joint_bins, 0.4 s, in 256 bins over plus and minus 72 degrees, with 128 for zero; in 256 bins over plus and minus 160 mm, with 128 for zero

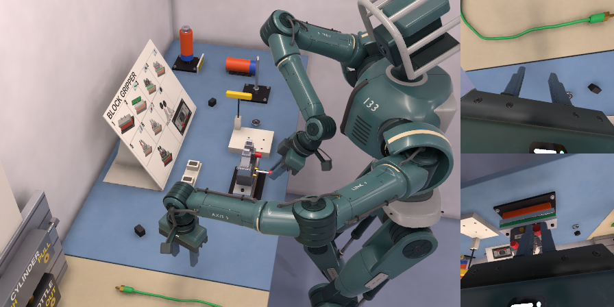R joints 114 -6 -109 117 -100 82 -45, 341 46 133, 49 -11 -86, 22 98 0, 14. L joints 94 38 -106 64 99 -80 81, 581 299 90, -1 0 -100, 83 -56 -1, 46. Torso joints 409. Base. Camera 498 1096 1161, -2 -74 -67, -100 2 2

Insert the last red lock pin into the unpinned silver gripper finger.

128 130 127 127 127 127 125 0 128 128 128 128 128 128 128 106 128 128 128 128
